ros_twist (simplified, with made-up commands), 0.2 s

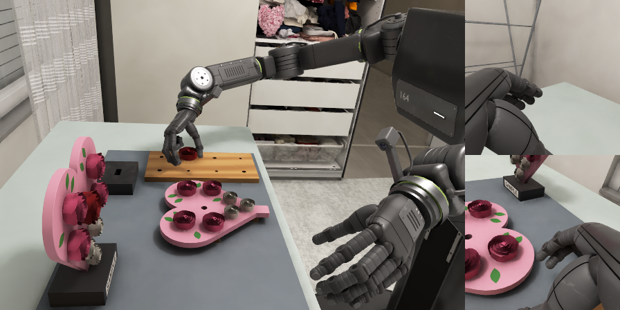R 600 -131 84, -28 45 -85, 85 53 0, 54, tips 13 6 104, 20 72 105, 5 73 105, -9 35 51, -18 34 46. L 484 360 211, 77 -15 -61, -38 -88 -27, 81, tips 13 10 103, 18 -89 104, 3 -90 105, -11 -90 102, -24 -88 86. Base. Camera 653 646 480, -18 -88 -44, -98 16 8

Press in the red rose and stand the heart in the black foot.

right_twist: {linear: {x: -0.020, y: -0.222, z: -0.017}, angular: {x: -0.22, y: -0.14, z: 0.04}}
right_gripper: {position: 0.054}
right_thumb: {thumb_x: 0.000, thumb_y: 0.000, thumb_z: 0.000}
right_index: {index_x: 0.000, index_y: 0.000, index_z: 0.000}
right_middle: {middle_x: 0.000, middle_y: 0.000, middle_z: 0.000}
right_ring: {ring_x: 0.000, ring_y: 0.000, ring_z: 0.006}
right_little: {little_x: 0.000, little_y: 0.000, little_z: 0.000}
left_twist: {linear: {x: 0.000, y: 0.000, z: 0.000}, angular: {x: 0.00, y: 0.00, z: 0.00}}
left_gripper: {position: 0.081}
left_thumb: {thumb_x: 0.000, thumb_y: 0.000, thumb_z: 0.000}
left_index: {index_x: 0.000, index_y: 0.000, index_z: 0.000}
left_middle: {middle_x: 0.000, middle_y: 0.000, middle_z: 0.000}
left_ring: {ring_x: 0.000, ring_y: 0.000, ring_z: 0.000}
left_little: {little_x: 0.000, little_y: 0.000, little_z: 0.000}
cmd_vel: {linear: {x: 0.000, y: 0.000}, angular: {z: 0.00}}
